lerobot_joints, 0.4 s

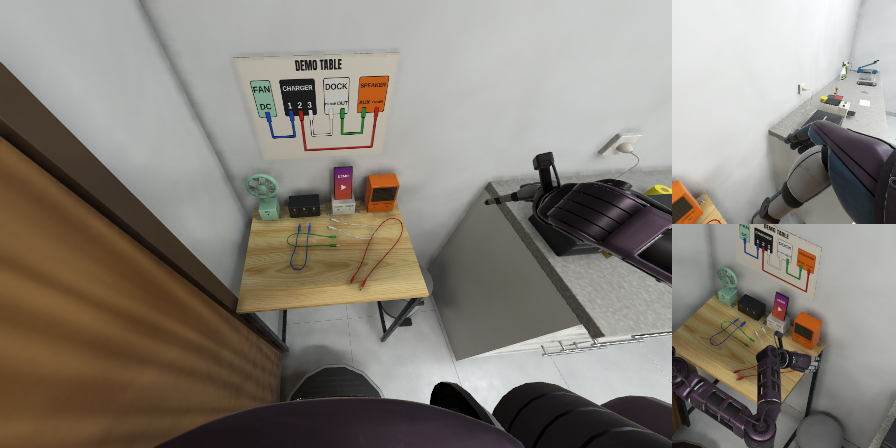R joints 115 95 -117 133 36 -72 132, 449 -383 1232, 63 23 -74, 34 -94 0, 81, tips 13 -10 103, 18 89 104, 3 90 105, -11 90 102, -24 88 86. Torso joints 858. Base. Head -2 52. Camera 125 -7 1572, 61 -2 -79, -4 -100 0
{"j1.pos": 115.3, "j2.pos": 94.9, "j3.pos": -116.6, "j4.pos": 132.8, "j5.pos": 36.3, "j6.pos": -71.9, "j7.pos": 131.6, "grip.pos": 100, "thumb_x.pos": 12.6, "thumb_y.pos": -10.4, "thumb_z.pos": 103.3, "index_x.pos": 17.7, "index_y.pos": 89.0, "index_z.pos": 104.3, "middle_x.pos": 3.3, "middle_y.pos": 89.6, "middle_z.pos": 105.3, "ring_x.pos": -10.5, "ring_y.pos": 89.9, "ring_z.pos": 102.2, "little_x.pos": -23.6, "little_y.pos": 87.9, "little_z.pos": 85.7, "t1.pos": 857.9, "forward.pos": 0.0, "left.pos": 0.0, "turn_left.pos": 0.0, "pan.pos": -2.1, "tilt.pos": 52.4}

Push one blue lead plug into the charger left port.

{"j1.pos": 115.3, "j2.pos": 94.8, "j3.pos": -116.6, "j4.pos": 132.6, "j5.pos": 36.4, "j6.pos": -71.8, "j7.pos": 131.6, "grip.pos": 100, "thumb_x.pos": 12.5, "thumb_y.pos": -10.3, "thumb_z.pos": 103.3, "index_x.pos": 17.8, "index_y.pos": 89.0, "index_z.pos": 104.3, "middle_x.pos": 3.3, "middle_y.pos": 89.6, "middle_z.pos": 105.3, "ring_x.pos": -10.6, "ring_y.pos": 89.9, "ring_z.pos": 102.2, "little_x.pos": -23.6, "little_y.pos": 87.8, "little_z.pos": 85.8, "t1.pos": 858.0, "forward.pos": 3.1, "left.pos": -1.7, "turn_left.pos": 2.1, "pan.pos": -2.1, "tilt.pos": 52.4}
